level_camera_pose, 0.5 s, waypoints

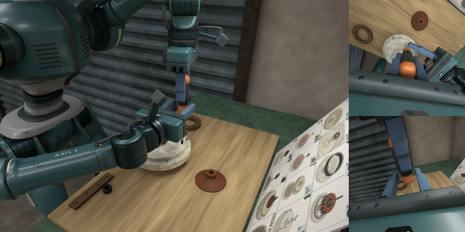R 20 292 569, 50 0 87, 87 0 -50, 42. L 21 257 571, 1 100 0, -27 0 -96, 29. Base. Camera 1318, 0 49 87, 100 0 0
R505573392550500587587500450042 L505564393501600500473500404029 B500500500

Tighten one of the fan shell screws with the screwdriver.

R502573386550500586586500450044 L505564393501600500481500402000
